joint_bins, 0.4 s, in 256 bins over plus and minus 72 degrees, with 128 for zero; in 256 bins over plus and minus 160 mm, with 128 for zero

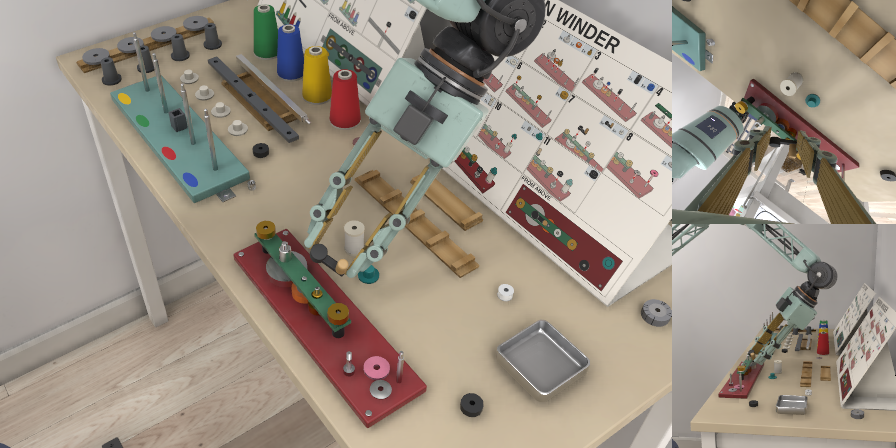R joints 19 54 73 -11 90 -46, 721 -306 911, -62 1 -78, 39 -86 -33, 52. Torso joints 57. Camera 358 -846 1602, 39 59 -71, 83 -56 -1

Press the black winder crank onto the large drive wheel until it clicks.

124 132 127 125 141 173 62 128
